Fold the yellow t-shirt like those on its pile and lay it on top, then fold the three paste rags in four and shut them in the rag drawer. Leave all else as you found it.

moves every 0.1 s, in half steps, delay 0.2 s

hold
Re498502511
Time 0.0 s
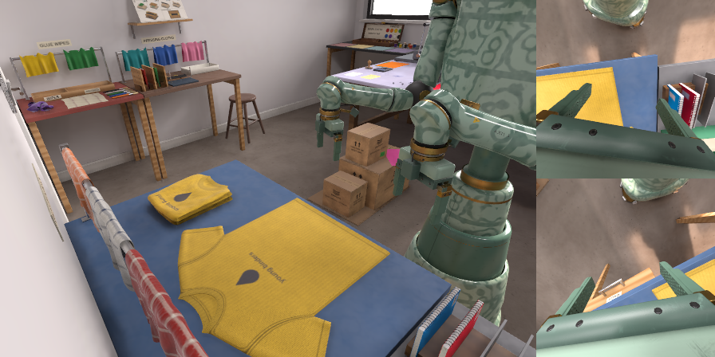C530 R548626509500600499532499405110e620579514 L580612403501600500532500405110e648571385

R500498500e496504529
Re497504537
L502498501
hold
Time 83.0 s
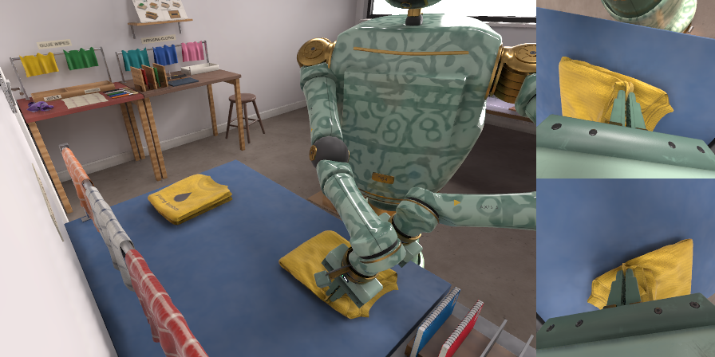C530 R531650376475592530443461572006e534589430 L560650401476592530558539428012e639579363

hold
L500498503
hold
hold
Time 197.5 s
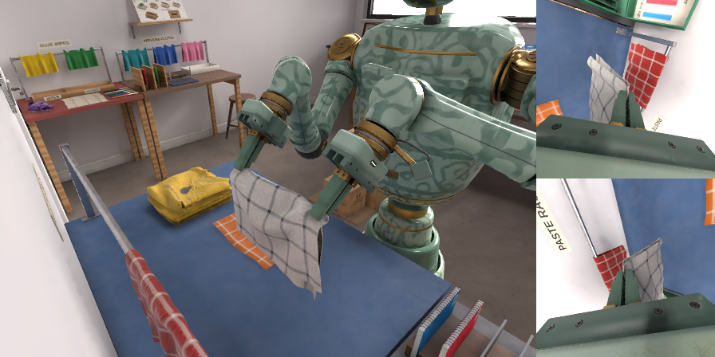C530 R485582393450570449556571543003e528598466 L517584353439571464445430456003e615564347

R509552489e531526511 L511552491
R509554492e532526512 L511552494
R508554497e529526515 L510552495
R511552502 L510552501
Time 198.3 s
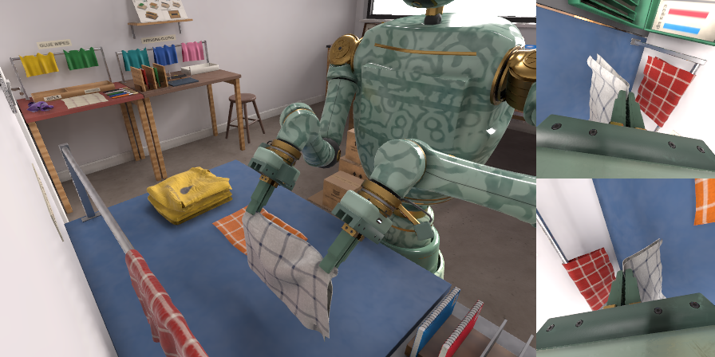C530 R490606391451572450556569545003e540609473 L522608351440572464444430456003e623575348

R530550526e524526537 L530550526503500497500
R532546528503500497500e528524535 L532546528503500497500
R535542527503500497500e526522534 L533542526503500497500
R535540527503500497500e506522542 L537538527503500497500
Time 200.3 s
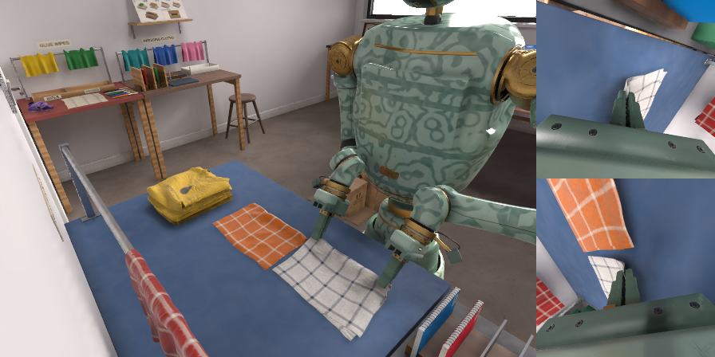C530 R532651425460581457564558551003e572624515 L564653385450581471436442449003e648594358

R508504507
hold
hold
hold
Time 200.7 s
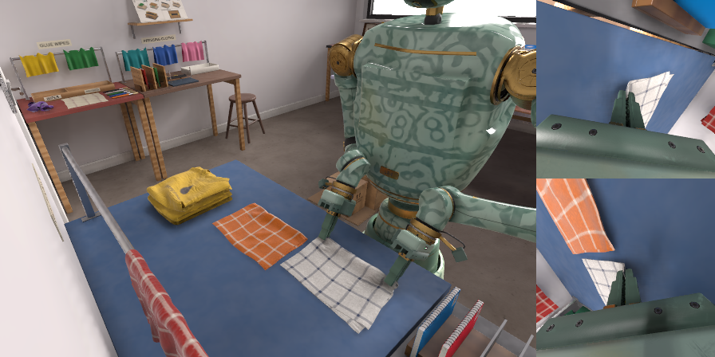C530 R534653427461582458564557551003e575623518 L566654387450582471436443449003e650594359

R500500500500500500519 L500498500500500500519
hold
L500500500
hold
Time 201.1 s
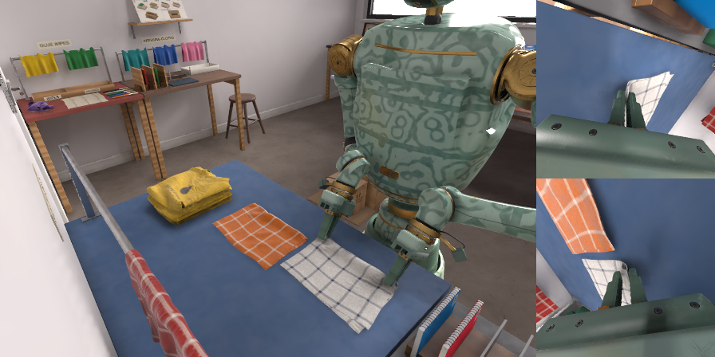C530 R534653427461582458564557551022e575623518 L566654387450582471436443449022e650594359

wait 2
R516494512503500497500 L515494513503500497500
R528488522505500494504 L528488522505500494504
R524482518505500494500 L524482518505500494500
R512478508505500494505e494502492 L511480509505500494500
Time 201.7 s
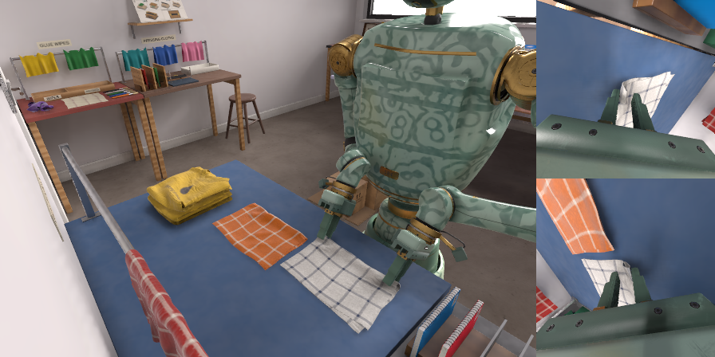C530 R536652428462583459565555552022e577623519 L568653388451583472435445448022e651594359

R502472501505500494500e476506485 L502474501505500494500
R498468499505500494503e475504481 L498468499505500494505
R497462497505500494500e470504474 L497460497505500494500
R495460496504500495500e471504469 L494460498504500495500
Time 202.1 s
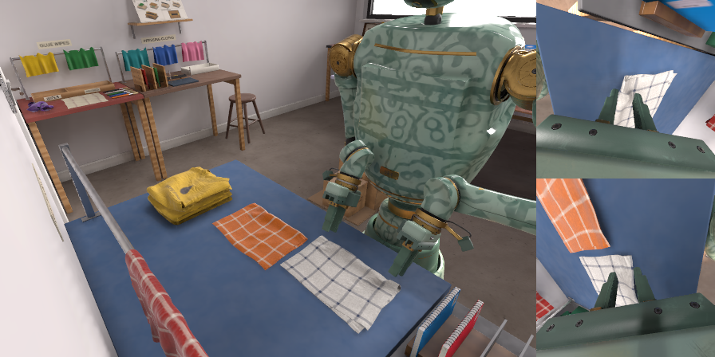C530 R539646430466586462567551554031e574624516 L570648390455586476432450446031e651591357

R495474496503500497500 L496474499
hold
hold
hold
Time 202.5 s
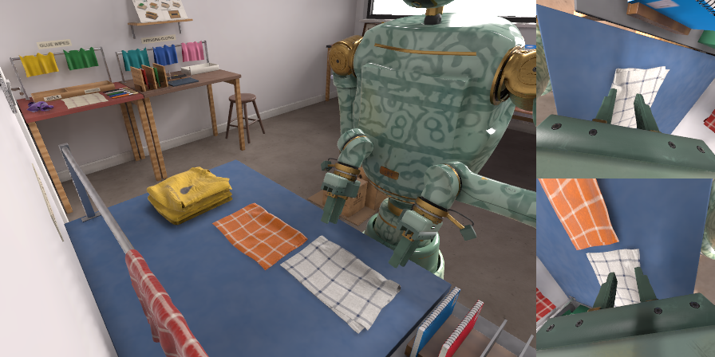C530 R538640429469588464569547555031e570624512 L570641389457588478431453445031e649590356

Re490500502
R500498500e442504508
R498498499e392502512
Re369492508
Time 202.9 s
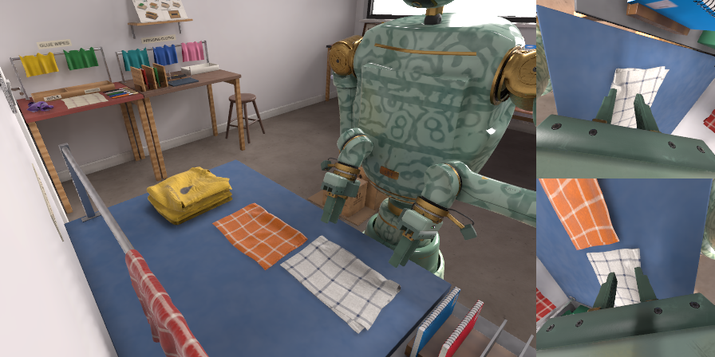C530 R538640429469588464569547555031e565625512 L570641389457588478431453445031e649590356

R497498500498500499500e371480502
R498498499e378470494
Re390462486
R500498500e398456480
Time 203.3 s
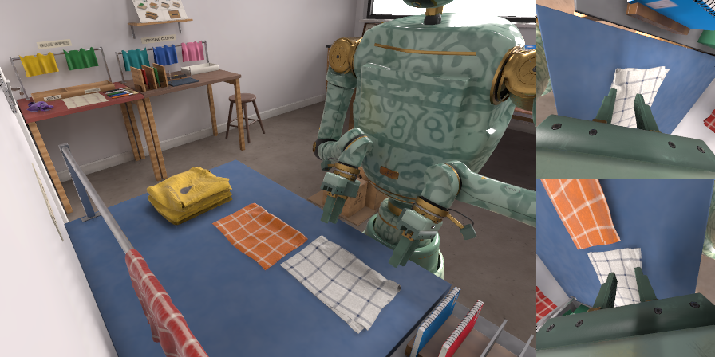C530 R538640429468588464569548555031e537621513 L570641389457588478431453445031e649590356

Re408452475
R501498498e417448473
R500498497498500499500e424444471
Re430440468
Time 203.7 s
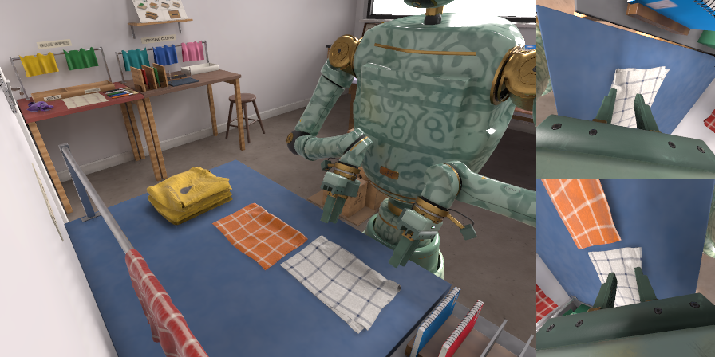C530 R538640429468588464569547555031e517610507 L570641389457588478431453445031e649590356

Re438436465
R501498498e445434463
Re453432459
R503498500e464442466
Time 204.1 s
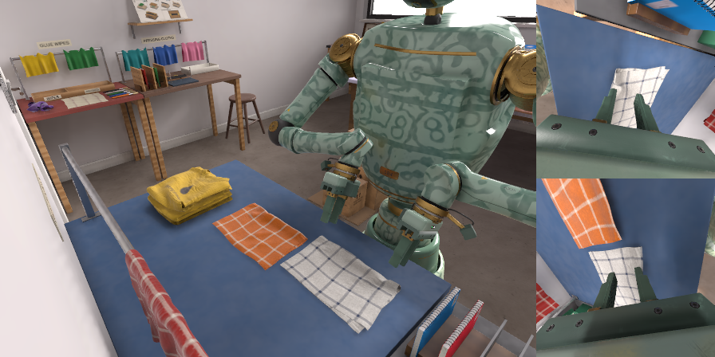C530 R538640429468588464569548555031e503597500 L570641389457588478431453445031e649590356

Re483470483
hold
hold
hold
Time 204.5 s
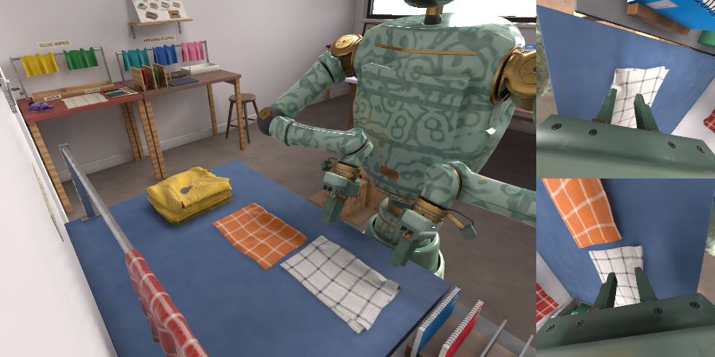C530 R538640429468588464569547555031e499589495 L570641389457588478431453445031e649589356

R484500510505488507500
R466502521511476515500e485490529
R461502524514470517500e485490535
R461502524514472517500e484488534
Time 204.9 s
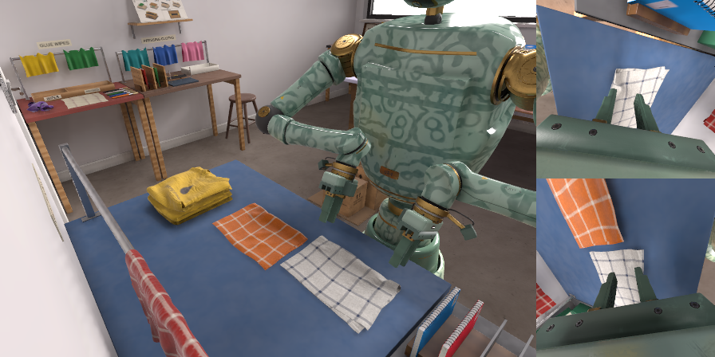C530 R534640431467588465561548563031e497588498 L570641389457588478431453445031e649589356

R463502524513472519500e484486531
R465502525513472519500e485484532
R465502528514472517500e490488536
R465502531514472517500e493492542
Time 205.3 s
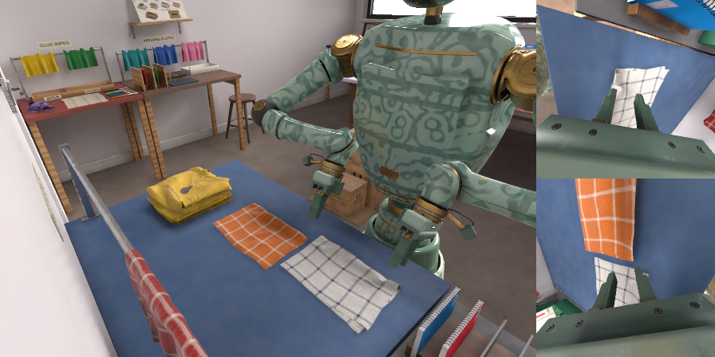C530 R526641437463586465538548579031e494585505 L570641389457588478431453445031e649590356

R468502531513472519500e494496543
R468502531513474519503e496496544
R471502530514474517500
R472500532514472517500
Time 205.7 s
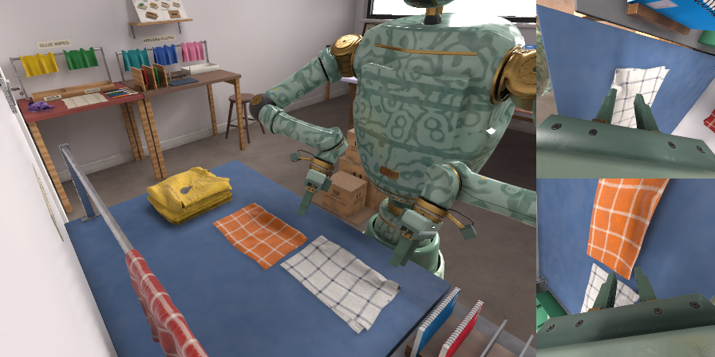C530 R518642443459584466513543589034e493584515 L570641389457588478431453445031e649590356

R473500535513472519500
R476500537513472519500
R478500537514472517500
R480500535514472517500e494474534
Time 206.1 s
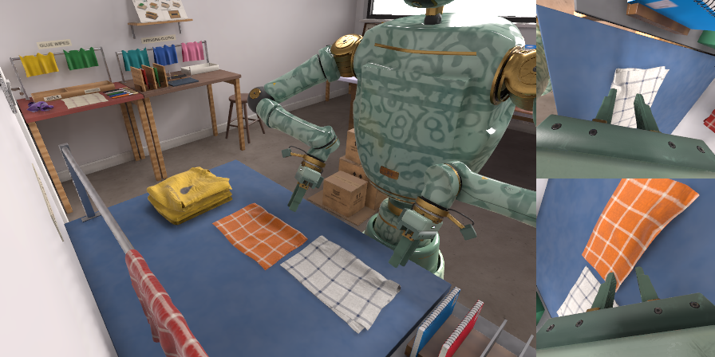C530 R512642451455582464487534593034e491579524 L570641389457588478431453445031e649590356

R483500538512472516500e497474537
R483500541514474517500e498476538
R483498544514474520500e503480540
R485498545514474520500e504480538
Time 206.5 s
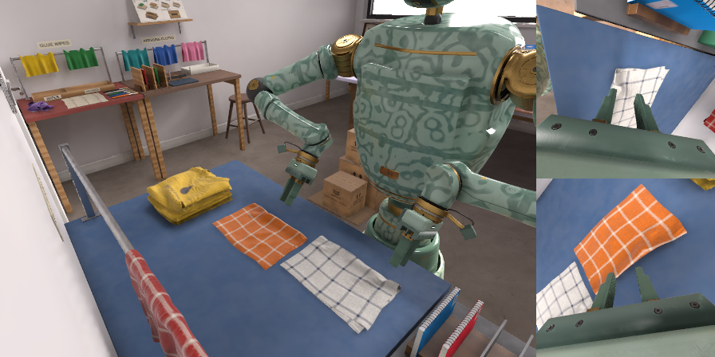C530 R508642459452579462464521591034e490573532 L570641389457588478431453445031e649590356

R488500548517476520500
R486498549517476520500
R485498553517476520500
R487498555517476520500e526486565
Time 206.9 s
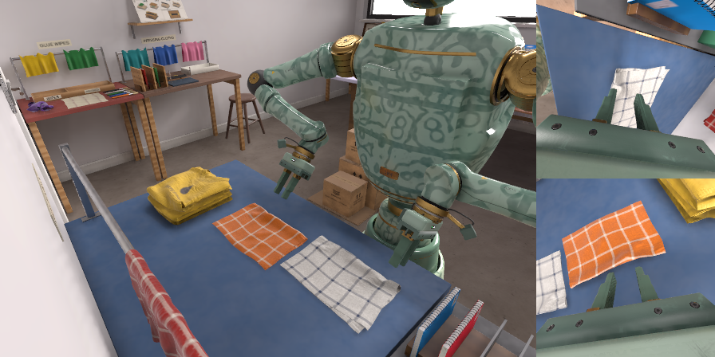C530 R505642470448576462444503583034e491569542 L570641389457588478431453445031e649590356

R488500556517476520500e533488569
R489500559517476520500e536482568
R490498560517476520500
R491498559516476522500
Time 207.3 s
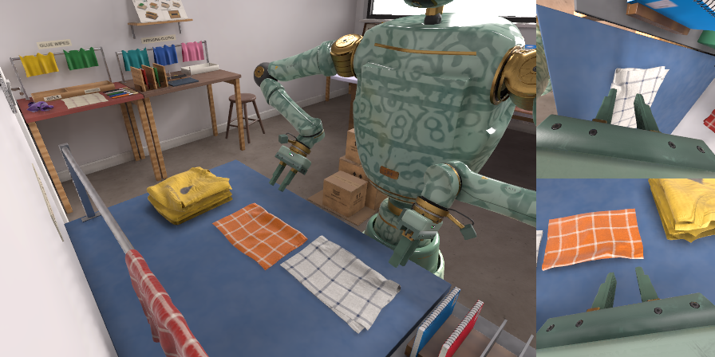C530 R502641482444573461430484570034e498565556 L570641389457588478431453445031e649589356

R491498556516476522500
R493498557517476520500
R493500557515476519500
R495500557515474519500
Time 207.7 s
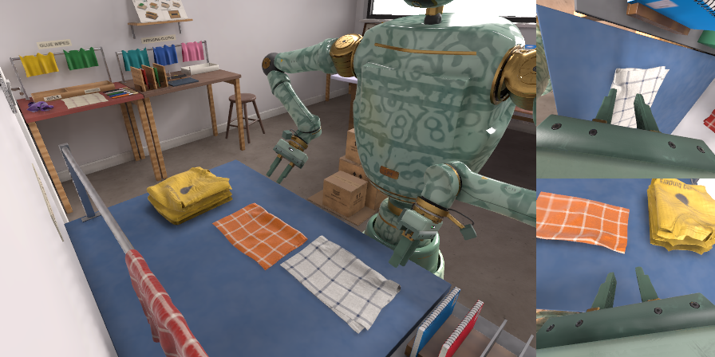C530 R500641496440568458422462550034e506559568 L570641389457588478431453445031e649589356

R495498554517474520500
R498498551517476520500
R501498548517476520500
R502500547517476520500
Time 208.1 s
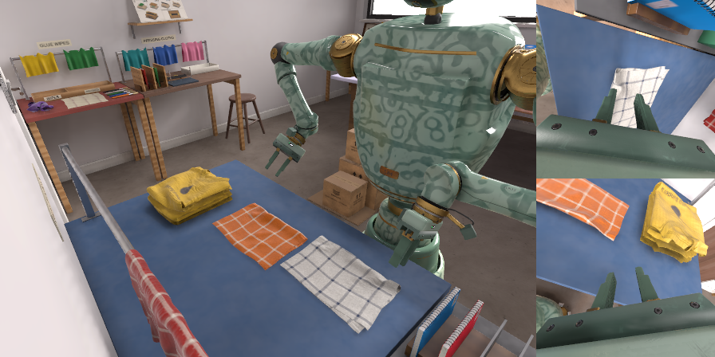C530 R499641508439564454421445529034e514551576 L570641389457588478431453445031e649589356

R505502546516476522500e511480509 Le498500499
R509504545516478522500e503486503
R517514547517480523500e493506496
R526528549516480524500e482528487
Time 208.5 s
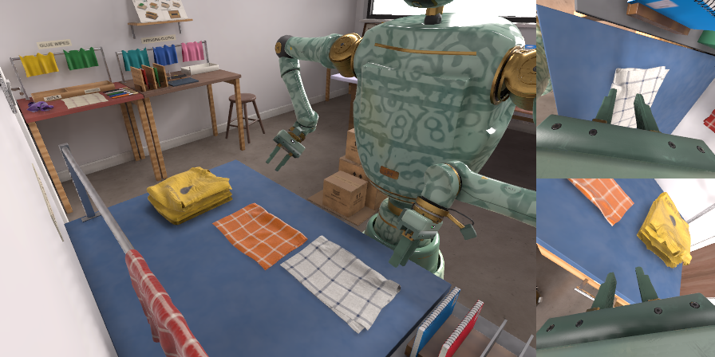C530 R500641517437561451427432510034e517547579 L570641390457588478431453445031e649589356

R533540547515482526500
R536548544515482526500
R534552535516482524500
R527558524516482524500
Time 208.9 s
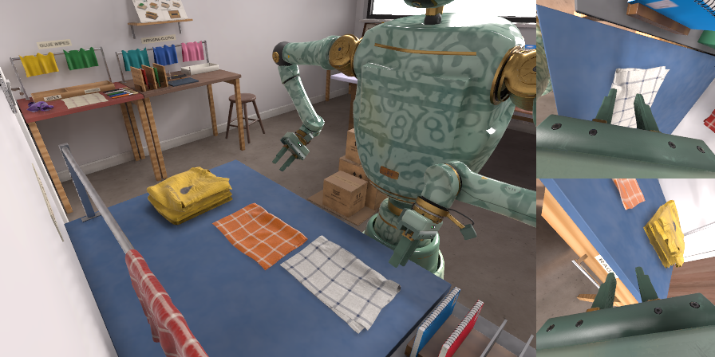C530 R506649528433554448442419491034e513557575 L570641389457588478431453445031e649589356

R518566513512486523500
R510572504509492521500
R505584497507494519500
R504586495507494517500
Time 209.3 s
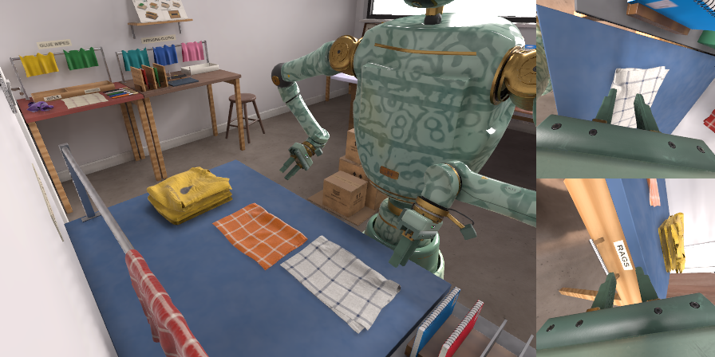C530 R511664531431546445459411478034e513576568 L570641390457588478431453445031e649589356

R503554497505498510500
R501518498
hold
R498500499501500498500
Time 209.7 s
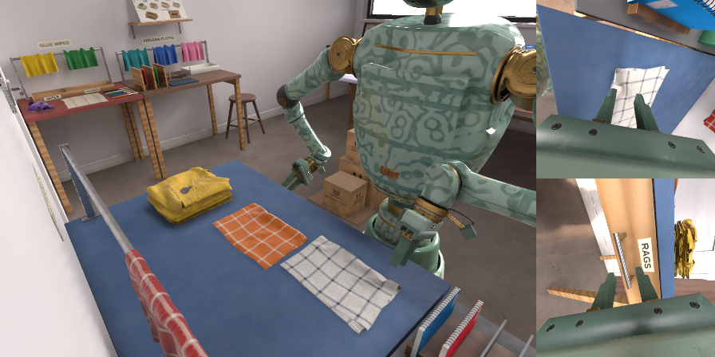C530 R512676531428541444468409474034e516589562 L570641389457588478431453445031e649589356

hold
hold
R490508494
R479516484
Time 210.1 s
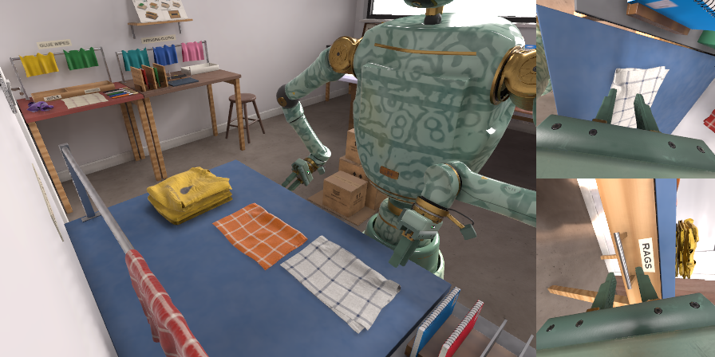C530 R511676530429542444467409473034e516589562 L570641389457588478431453445031e649589356

R475518481
R475518481500500500497
R475516481500500500497
R475516481501500498500
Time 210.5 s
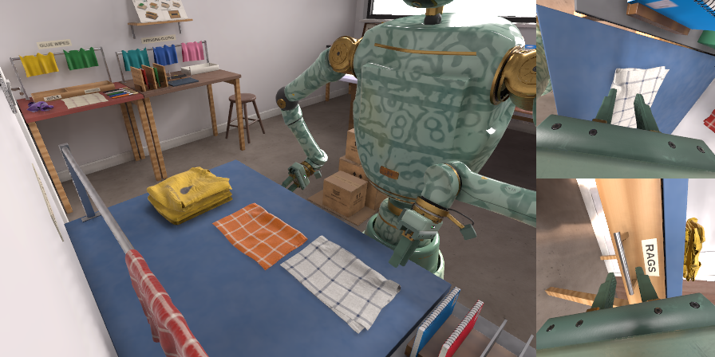C530 R506680527429542444467409474031e515591559 L570641389457588478431453445031e649589356

R475516481
R476512482
R486506488
R495502496
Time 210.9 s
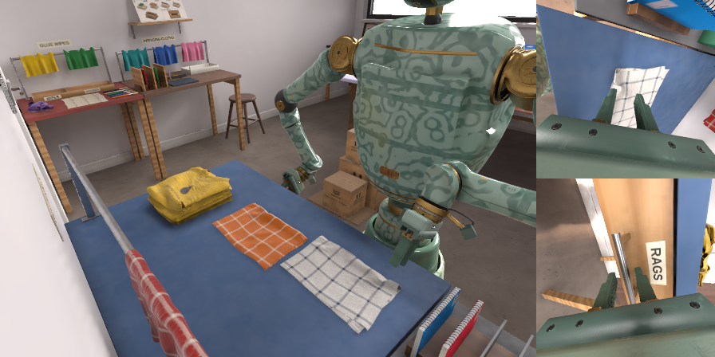C530 R501683522429542444467409473031e514592557 L570641389457588478431453445031e649589356

hold
hold
R500500500500500500469
hold
hold
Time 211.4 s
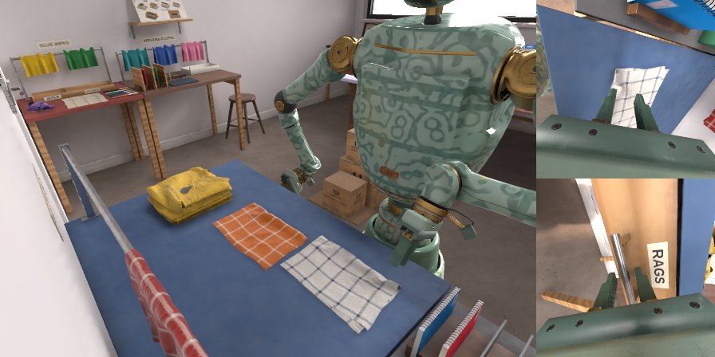C530 R500684522429543444467410473027e514592556 L570641389457588478431453445031e649589356

hold
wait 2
R503500503
R506500505
R512500508
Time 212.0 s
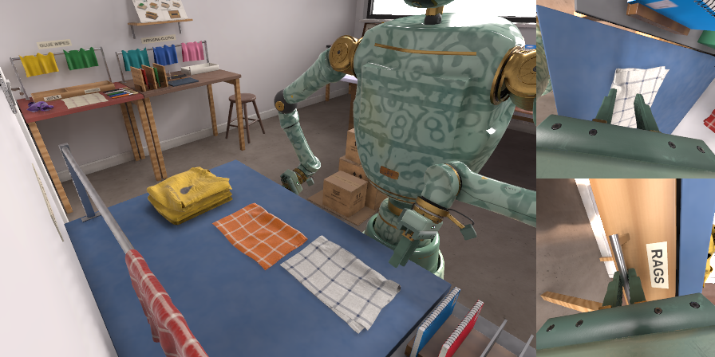C530 R500683522429542444467409474012e514592556 L570641389457588478431453445031e649589356

R516500512
R519502514
R524502518
R530502523
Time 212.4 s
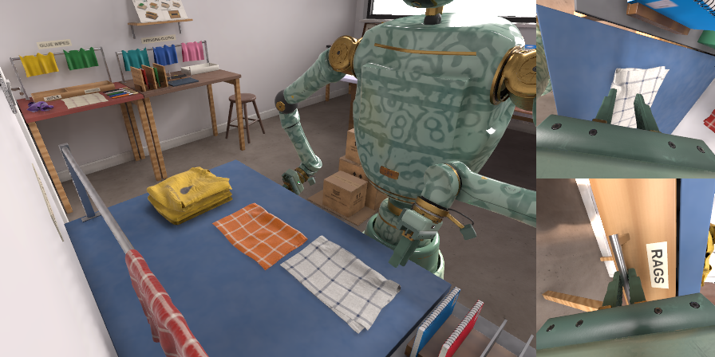C530 R502683524429542444467409474012e515593557 L570641389457588478431453445031e649589356

R537502527
R539502528
R540502530
R540502530
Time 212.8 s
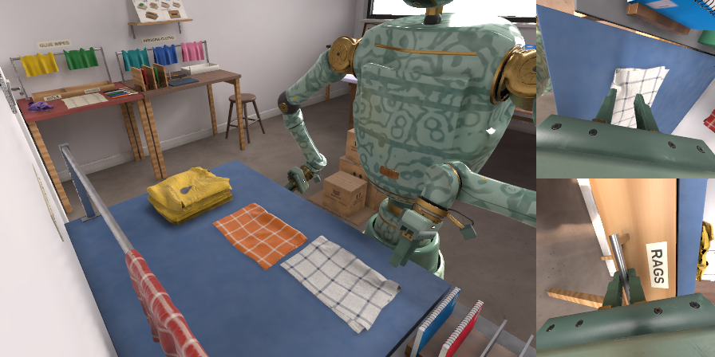C530 R509683529429542444467409474012e518594559 L570641390457588478431453445031e649589356

R540502530
R540502530
R542502528
R540502527
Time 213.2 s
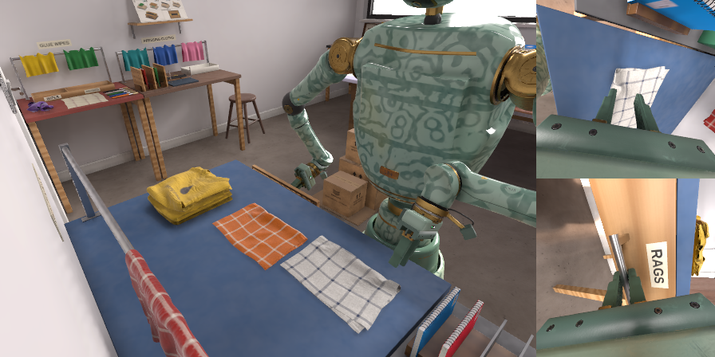C530 R517683535429542444467409474012e523596561 L570641389457588478431453445031e649589356

R542502528
R542502528
R542502528503498497500
R536502523
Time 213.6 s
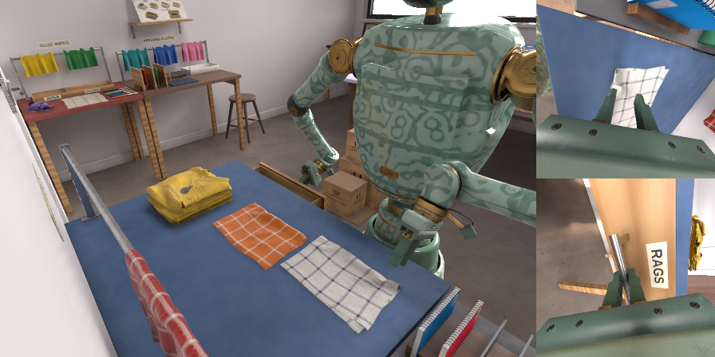C530 R524683542429542444467409475012e528598563 L570641389457588478431453445031e649589356

R525502514
R513502506
hold
hold
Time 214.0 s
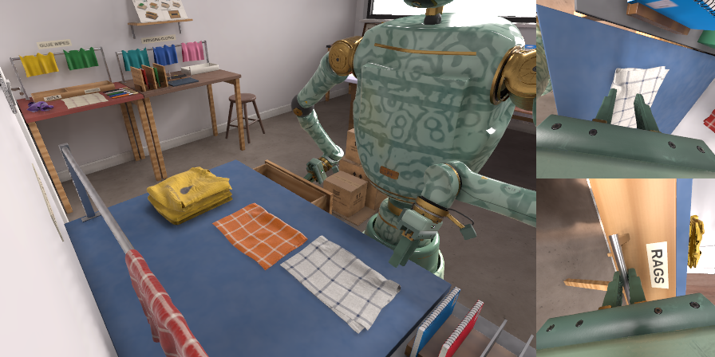C530 R529683545429543444466410474012e531598564 L570641389457588478431453445031e649589356

R507502501
R510502504
R512502505
R513502506
R515502507
